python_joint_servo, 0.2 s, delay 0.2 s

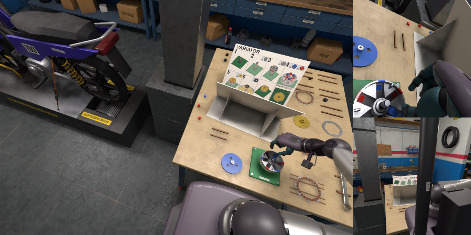R joints 84 87 68 99 -53 47 -67, 454 -167 132, 0 0 -100, 50 86 0, 14, tips 14 26 124, 16 67 126, 6 43 71, -10 40 63, -22 39 57. Torso joints 876. Base. Camera 6 174 908, 50 18 -85, 34 -94 0
arm.servo_j([1.474, 1.512, 1.189, 1.725, -0.931, 0.812, -1.164])
arm.gripper.move(0.014)
arm.move_thumb(0.014, 0.026, 0.124)
arm.move_index(0.016, 0.067, 0.126)
arm.move_middle(0.006, 0.043, 0.071)
arm.move_ring(-0.010, 0.040, 0.063)
arm.move_little(-0.022, 0.039, 0.057)
torso.move(0.876)
base.move(0.000, 0.000, 0.000)

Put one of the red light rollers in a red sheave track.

arm.servo_j([1.147, 1.222, 0.950, 1.924, -1.094, 0.264, -0.398])
arm.gripper.move(0.013)
arm.move_thumb(0.015, 0.027, 0.124)
arm.move_index(0.015, 0.067, 0.125)
arm.move_middle(0.006, 0.043, 0.074)
arm.move_ring(-0.010, 0.040, 0.066)
arm.move_little(-0.021, 0.039, 0.059)
torso.move(0.877)
